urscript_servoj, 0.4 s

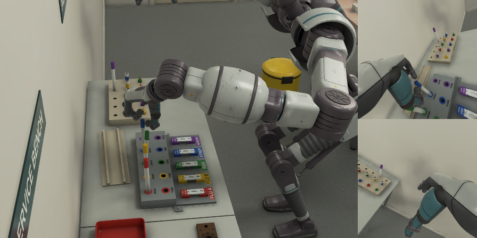R joints 143 52 -73 121 80 -97 66, 659 -160 283, 0 0 -100, 100 0 0, 119, tips 21 -14 152, 30 130 154, 6 130 155. L joints 134 76 -86 90 112 -65 -29, 756 488 140, 4 -6 -100, -75 66 -7, 16, tips 24 -32 133, 26 -83 135, 9 -54 92. Torso joints 283. Camera 792 1739 1014, -10 -82 -57, -99 11 1
servoj([2.4932, 0.9114, -1.2794, 2.1064, 1.3923, -1.6872, 1.1542]) # right
rq_move(0) # right
set_thumb([0.021, -0.014, 0.152]) # right
set_index([0.030, 0.130, 0.154]) # right
set_middle([0.006, 0.130, 0.155]) # right
servoj([2.3389, 1.3263, -1.5033, 1.5767, 1.9526, -1.1414, -0.5078]) # left
rq_move(221) # left
set_thumb([0.024, -0.032, 0.133]) # left
set_index([0.026, -0.083, 0.135]) # left
set_middle([0.009, -0.054, 0.092]) # left
set_torso([0.283])

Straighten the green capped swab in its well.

servoj([2.4893, 0.9092, -1.2783, 2.1070, 1.3896, -1.6882, 1.1558]) # right
servoj([2.4046, 1.3217, -1.4888, 1.4898, 1.9719, -1.2551, -0.5548]) # left
rq_move(220) # left
set_thumb([0.024, -0.032, 0.134]) # left
set_index([0.026, -0.084, 0.135]) # left
set_torso([0.284])
